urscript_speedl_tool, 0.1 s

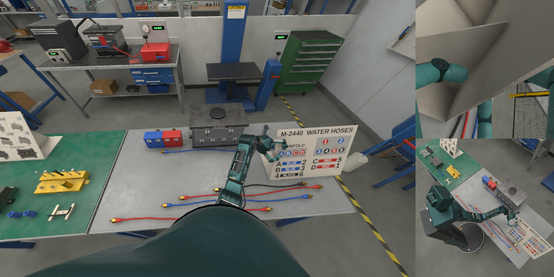R 382 601 400, 92 37 -14, 6 -48 -88, 40, tips 0 -28 136, 24 14 136, -24 14 136. Base. Camera 767, 0 78 63, 100 0 0

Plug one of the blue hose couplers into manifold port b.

speedl(in_tool([-0.001, 0.003, -0.021, 0.00, 0.00, 0.00]), a=5)
rq_move(185)
set_thumb([0.000, 0.000, 0.000])
set_index([0.000, 0.000, 0.000])
set_middle([0.000, 0.000, 0.000])
set_base([0.000, 0.000, 0.00])
